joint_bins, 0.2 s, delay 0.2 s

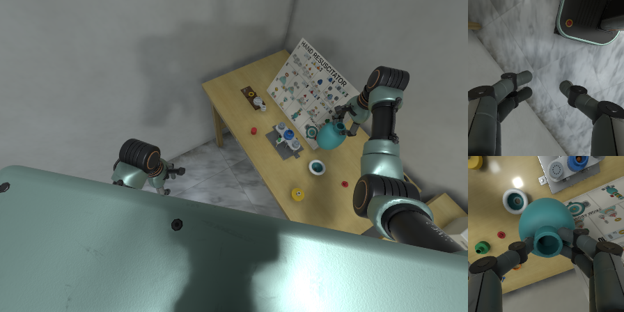R joints 33 8 67 10 -99 -23, 594 -293 960, 3 5 -100, 94 34 5, 25, tips 0 -21 144, 12 22 146, -12 21 146. L joints -27 15 128 13 -100 19, 272 276 918, 0 0 -100, -99 -17 0, 34, tips 0 26 145, 12 -25 147, -12 -25 146. Torso joints 866. Base. Camera 113 12 1605, 41 8 -91, 20 -98 0

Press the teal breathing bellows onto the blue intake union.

151 112 94 112 137 125 22 128 128 128 128 128 128 128 128 128 128 128 128 128 128 128 69 128 128 128 128 128 128 128 128 128 128 128 128 128
